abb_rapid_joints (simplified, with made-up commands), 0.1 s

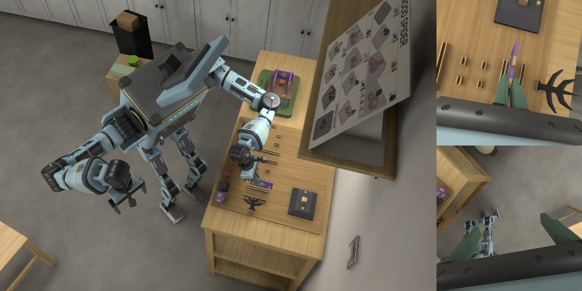R joints 170 77 -113 110 -66 115 -144, 356 -431 386, 1 1 -100, 0 -100 -1, 110. L joints 102 20 -86 99 52 -99 105, 548 92 129, 41 22 -88, 49 -87 1, 6. Torso joints 438. Base. Camera 1019 -601 1634, -41 38 -83, 69 72 -1
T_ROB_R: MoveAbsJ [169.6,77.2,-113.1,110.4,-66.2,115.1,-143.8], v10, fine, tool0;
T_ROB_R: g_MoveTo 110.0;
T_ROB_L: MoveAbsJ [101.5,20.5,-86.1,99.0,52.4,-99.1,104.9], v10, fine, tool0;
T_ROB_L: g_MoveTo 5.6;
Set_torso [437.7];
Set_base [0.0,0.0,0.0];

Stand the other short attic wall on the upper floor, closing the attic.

T_ROB_R: MoveAbsJ [169.9,77.2,-112.9,110.3,-66.1,115.4,-143.7], v20, fine, tool0;
T_ROB_L: MoveAbsJ [102.9,29.0,-84.7,106.6,54.4,-99.9,103.4], v400, fine, tool0;
T_ROB_L: g_MoveTo 0.0;
Set_torso [435.9];
Set_base [-0.1,-0.2,0.0];
